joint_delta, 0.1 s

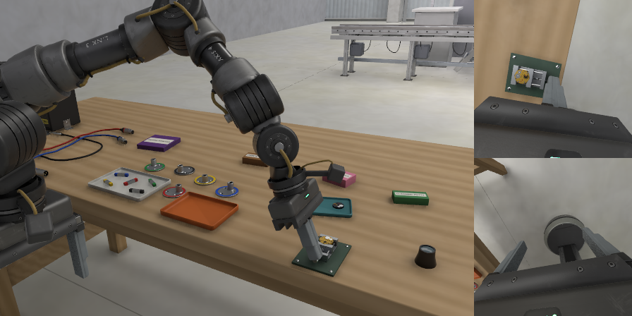R joints 133 -15 -128 97 -36 35 -155, 452 58 121, 0 0 -100, 0 -100 0, 110. L joints -62 142 28 85 -33 8 142, 657 441 32, 38 2 -93, 5 -100 0, 0. Torso joints 663. Camera 912 -137 468, -54 75 -37, 82 57 -4

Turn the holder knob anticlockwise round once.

R499499499496500502498500 L497494499513503489502501
